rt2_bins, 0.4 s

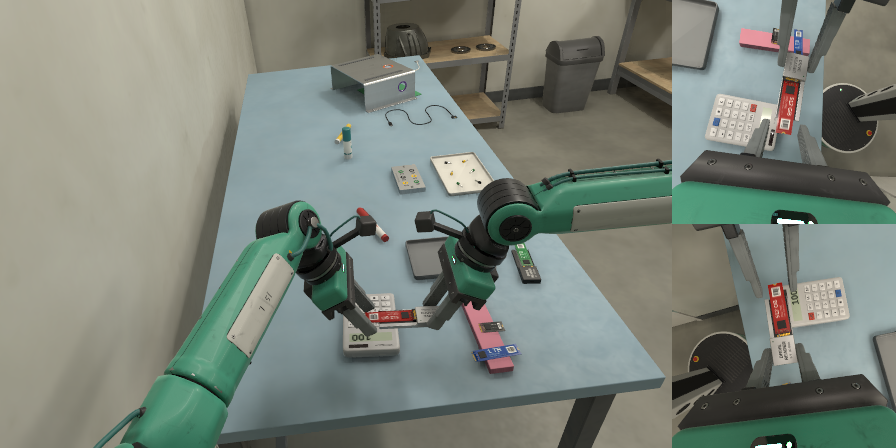R 479 -321 114, 29 34 -90, 75 -66 -1, 34. L 551 -243 109, -34 -35 -87, -76 65 3, 42. Camera 161 102 682, 64 -49 -59, -66 -75 -8

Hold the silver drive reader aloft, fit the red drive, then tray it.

0 129 124 128 128 128 128 255 137 138 158 128 128 128 135
